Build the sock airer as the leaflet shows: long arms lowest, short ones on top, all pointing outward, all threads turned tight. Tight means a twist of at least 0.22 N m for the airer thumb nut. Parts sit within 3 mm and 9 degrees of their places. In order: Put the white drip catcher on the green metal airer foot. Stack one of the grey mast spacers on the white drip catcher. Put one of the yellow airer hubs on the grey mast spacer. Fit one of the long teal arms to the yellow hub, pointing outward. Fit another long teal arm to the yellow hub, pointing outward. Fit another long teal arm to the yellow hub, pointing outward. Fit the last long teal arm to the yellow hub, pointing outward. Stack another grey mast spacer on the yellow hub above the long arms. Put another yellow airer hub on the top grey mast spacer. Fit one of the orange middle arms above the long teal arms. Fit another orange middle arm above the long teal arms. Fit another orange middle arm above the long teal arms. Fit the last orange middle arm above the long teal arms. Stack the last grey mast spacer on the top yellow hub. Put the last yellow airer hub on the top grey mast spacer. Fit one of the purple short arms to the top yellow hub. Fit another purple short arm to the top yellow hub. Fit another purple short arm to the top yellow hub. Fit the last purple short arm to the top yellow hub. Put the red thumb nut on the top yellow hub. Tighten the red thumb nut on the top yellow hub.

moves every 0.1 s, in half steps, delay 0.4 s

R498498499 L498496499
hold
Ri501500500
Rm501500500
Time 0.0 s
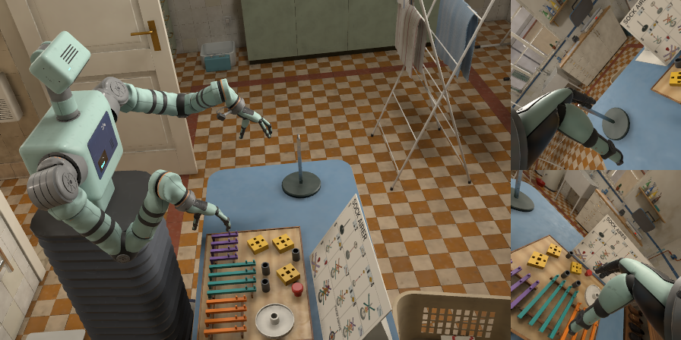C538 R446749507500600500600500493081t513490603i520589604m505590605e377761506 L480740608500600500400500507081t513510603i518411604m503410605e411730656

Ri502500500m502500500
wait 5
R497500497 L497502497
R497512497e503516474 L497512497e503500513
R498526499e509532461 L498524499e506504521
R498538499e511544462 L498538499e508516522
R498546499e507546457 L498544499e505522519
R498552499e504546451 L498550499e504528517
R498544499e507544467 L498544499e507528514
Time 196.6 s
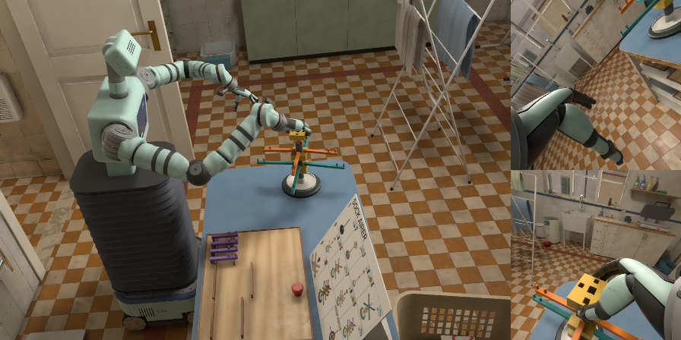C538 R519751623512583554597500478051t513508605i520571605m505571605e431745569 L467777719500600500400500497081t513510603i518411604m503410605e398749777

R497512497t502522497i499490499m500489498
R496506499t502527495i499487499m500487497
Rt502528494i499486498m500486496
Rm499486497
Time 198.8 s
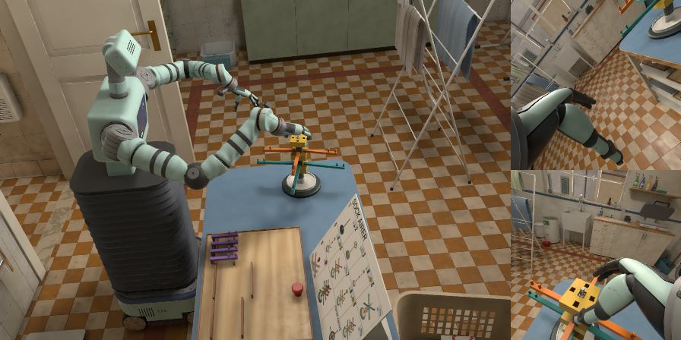C538 R516751617513583554597500478062t513501605i520576605m505576605e428747564 L467777720500600500400500497081t513510603i518411604m503410605e398749777

R426540404477538512500t500510500i500494500m500495500
R423542405474540515500t500499500i500499500
R422544406475542518500t500507498i499494499m500495498
R422542406475546521500t500502500i500498500m500498500
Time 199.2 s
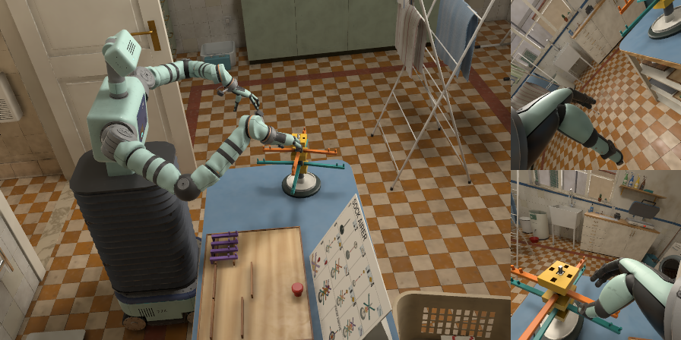C538 R504758599519589543592500461031t513516605i520560606m505559605e418749550 L467777719500600500400500497081t513510603i518411604m503410605e398749777

R422542406477548525500t500508498i500496499m500497499
R423542408478548526500t501515496i499493498m500494498
R423542408480548527500t500501500i500499500m500499500
R422544406481548529500t500496501i500503501m500502501
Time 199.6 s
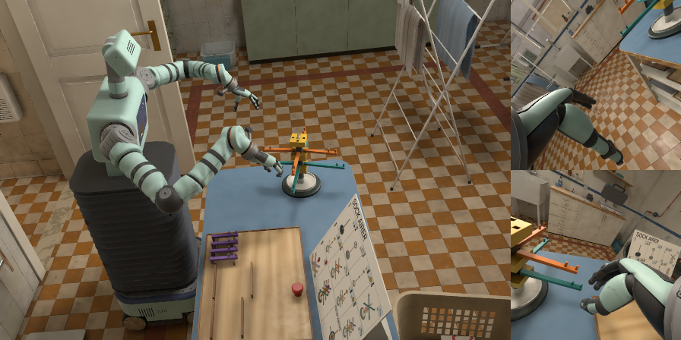C538 R490767580519596523578500437022t513521604i520556605m505555605e407745538 L467777719500600500400500497081t513510603i518411604m503410605e398749777

R421544408484548531500
R421544408487546531500
R419546409490544531500
R418552411493540528500
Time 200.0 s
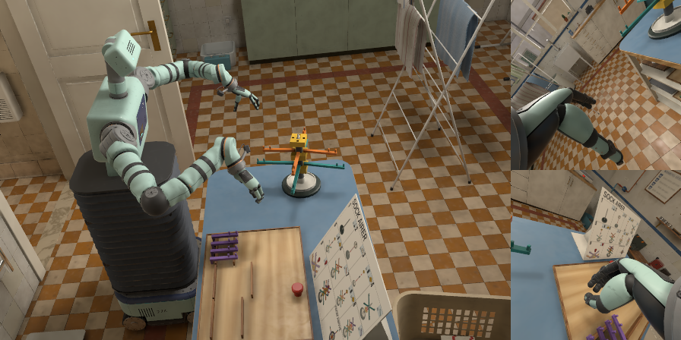C538 R473777559505600503551500414009t513530603i519551604m505552604e399739531 L467777719500600500400500497081t513510603i518411604m503410605e398749777

R428552421495534525500
R444546443497526519500
R463538464498518512500e491520498
R480530483499512507500
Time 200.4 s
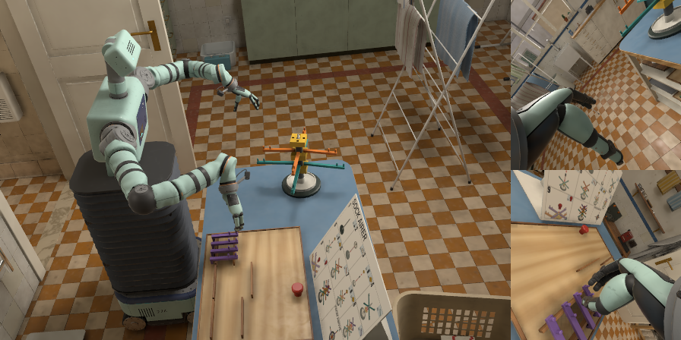C538 R455787539483599497520500402020t513523604i520556605m505555605e392733527 L467777719500600500400500497081t513510603i518411604m503410605e398749777

R491518495
hold
R497498500
hold
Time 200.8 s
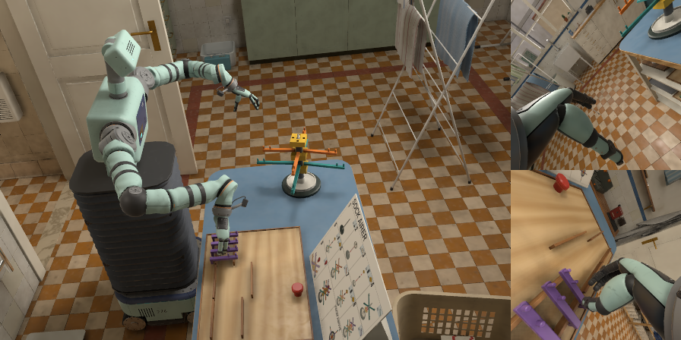C538 R445797528472596500502500400020t513523604i520556606m505555605e389736526 L467777719500600500400500497081t513510603i518411604m503410605e398749776

hold
hold
hold
R502496501
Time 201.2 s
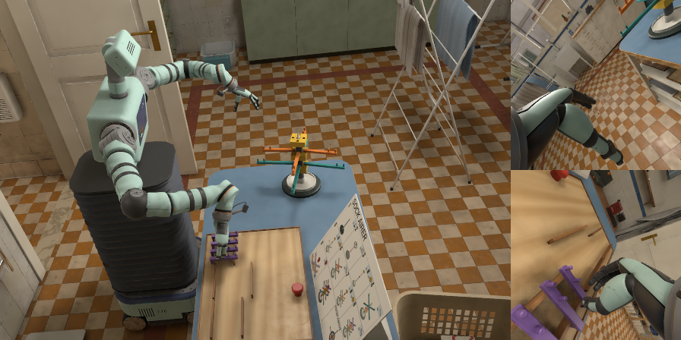C538 R444799528471596500501500400020t513523604i520556606m505555605e389736526 L467777719500600500400500497081t513510603i518411604m503410605e398749776

hold
R499496502
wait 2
R497514500
R497530500t500502500i500497500m500498500
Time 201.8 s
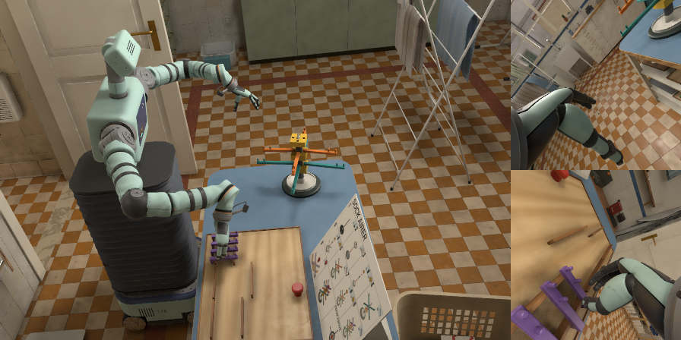C538 R444799528471596500501500400020t513523604i520556606m505555605e389737526 L467777719500600500400500497081t513510603i518411604m503410605e398749776

R497528500t500504500i500494500m500495500
R497514500
R499504502t500504500i500494499m500495500
Ri500496500m500495500
Rt500503500
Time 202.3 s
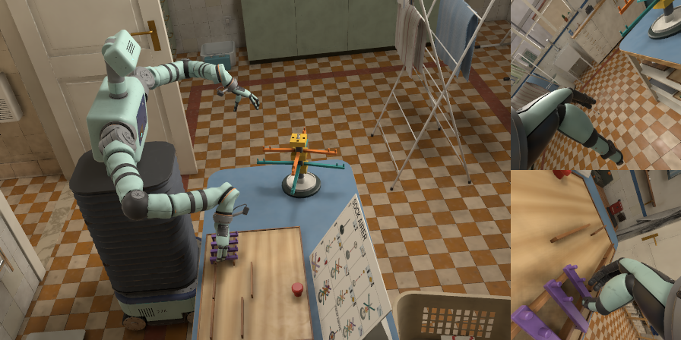C538 R444804528471596500501500400019t513523604i520555606m505555605e389740527 L467777719500600500400500497081t513510603i518411604m503410605e398749776

Rt500502499i500499499m500499499
Rt501507498i499497498m500498498
R497496500t501511496i499495497m500496497
R497488500
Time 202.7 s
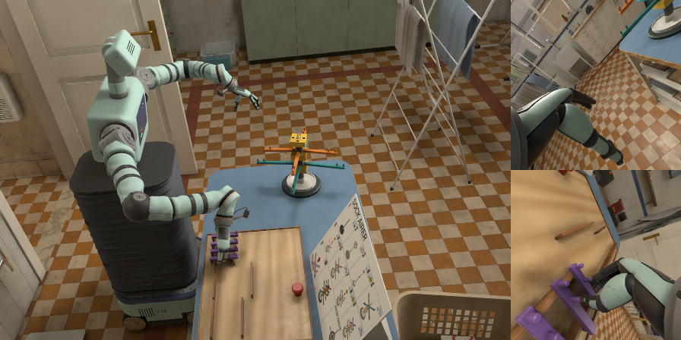C538 R444805528471596500501500400010t513526604i520549606m505549606e389740527 L467777719500600500400500497081t513510603i518411604m503410605e398749776

R497478500t501511497i499495499
R499470502t501510497
R499466502
R497470500i499494498m499495498
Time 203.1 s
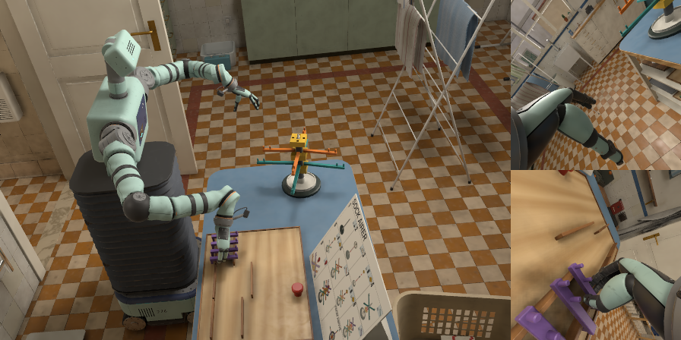C538 R444805528471596500501500400008t513528604i520548605m506549605e389740527 L467777719500600500400500497081t513510603i518411604m503410605e398749776

R497480500
hold
hold
hold
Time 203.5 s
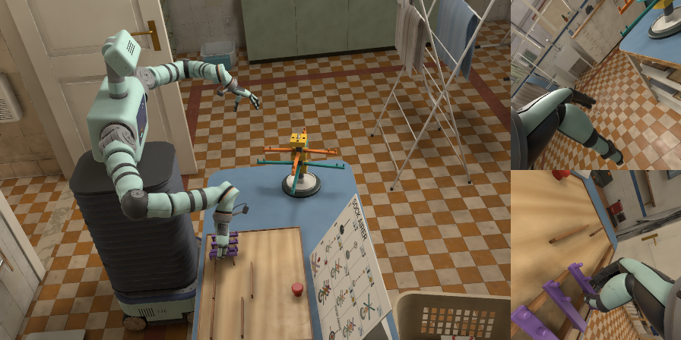C538 R444799528471596500501500400008t513528604i520549605m506549605e389736526 L467777719500600500400500497081t513510603i518411604m503410605e398749776

hold
R502468510500488500500
R509438523500472500500
R523422548498454499500
R536420572498440499500
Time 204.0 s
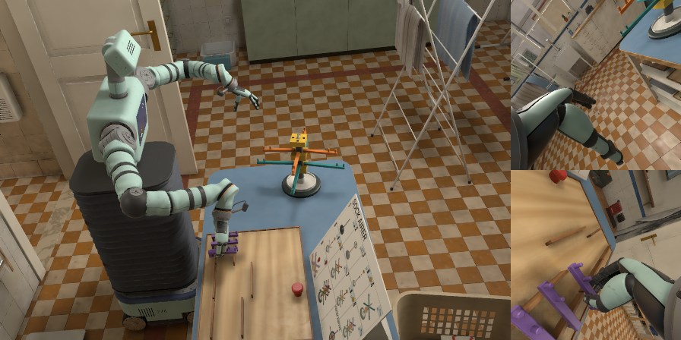C538 R444798528471596500501500400008t513528604i520548605m505549605e389735526 L467777719500600500400500497081t513510603i518411604m503410605e398749776

R542428584500434500500e525504511
R544440588501432498500e527520512
R545448587501430498500e528528513
R542454584501430498500e530534517
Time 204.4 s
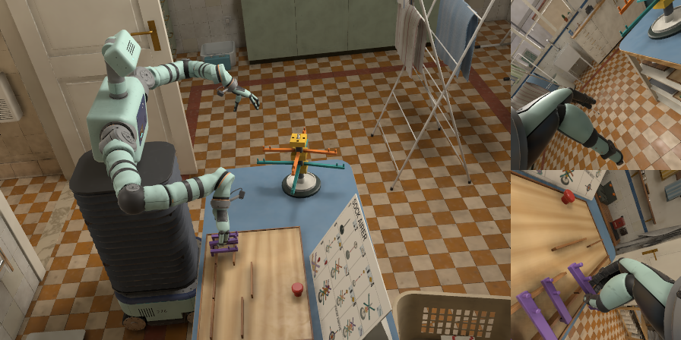C538 R448785535472596492527499404008t513528604i520548605m505549605e389729526 L467777719500600500400500497081t513510603i518411604m503410605e398749776

R540458583501432498500
R540462580501432498500
R541464579501432498500
R540464577503430500500
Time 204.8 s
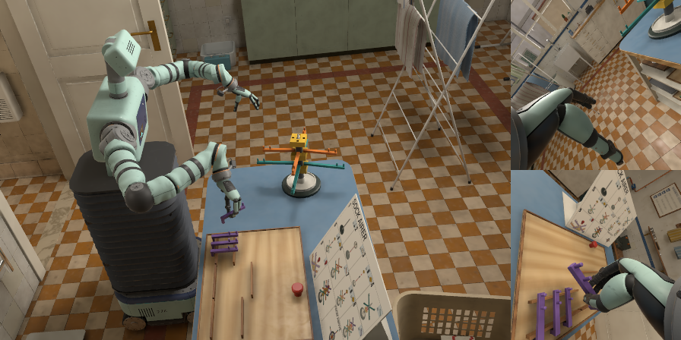C538 R460771556482596478576499435008t513528604i520548605m505549605e395734529 L467777719500600500400500497081t513510603i518411604m503410605e398749776

R540464577504430498500e536542532
R540466577503432497500e539542538
R541466579501432498500e542534540
R542466577503430500500e545526546
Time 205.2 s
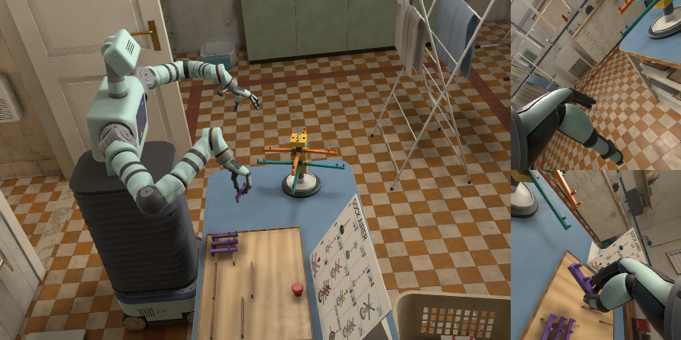C538 R468765571494596473597499475008t513528604i520548605m505549605e402741534 L467777719500600500400500497081t513510603i518411604m503410605e398749776

R544466578504430498500e547520553
R544466581504430498500e552514559
R547464584503430500500e557504569
R552466585503430500500e560496578
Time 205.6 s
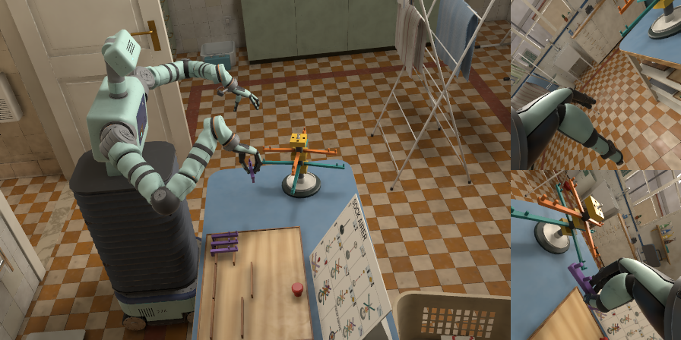C538 R478757588508596474596499526008t513528604i520548605m505549605e411748542 L467777719500600500400500497081t513510603i518411604m503410605e398749776

R558466590503432500500e562484591
R561470592503434500500t500510497m500496499
R557482579503446500500
R546498557503460500500
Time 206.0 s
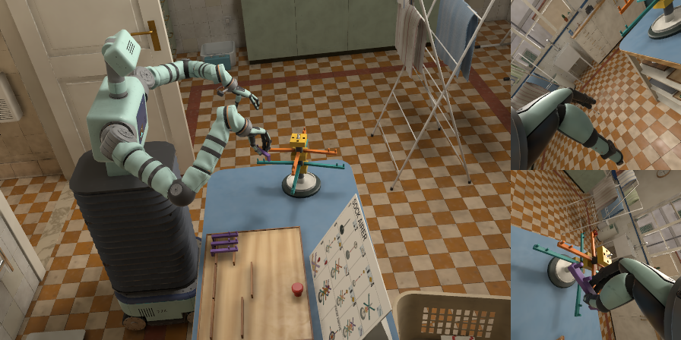C538 R490749608520597484565499576008t513528604i520548605m505549605e423748557 L467777719500600500400500497081t513510603i518411604m503410605e398749776

R531510531501474498500
R517514511501486498500
R504510501501494498500
hold
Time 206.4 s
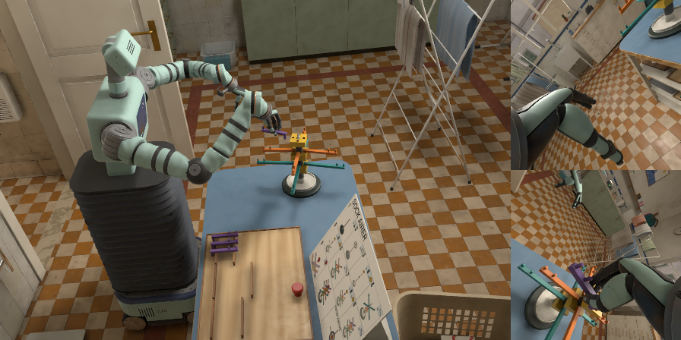C538 R502745624523597494532498595008t513528604i520548605m505549605e434741576 L467777720500600500400500497081t513510603i518411604m503410605e398749776

hold
hold
hold
hold
